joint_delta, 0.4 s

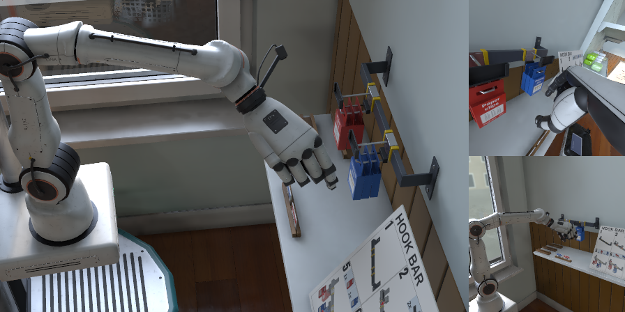R joints 18 -6 102 -51 49 63, 619 -264 983, 41 -8 -91, 33 -92 22, 39, tips 21 24 177, 22 108 178, 9 62 106, -14 57 94, -30 55 85. Torso joints 240. Base. Camera 275 -1226 2085, 12 68 -72, 98 -19 -1

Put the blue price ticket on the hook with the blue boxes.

R485495518510486348500t500500500i500500500m500500500r500500500l500500500 B500500500
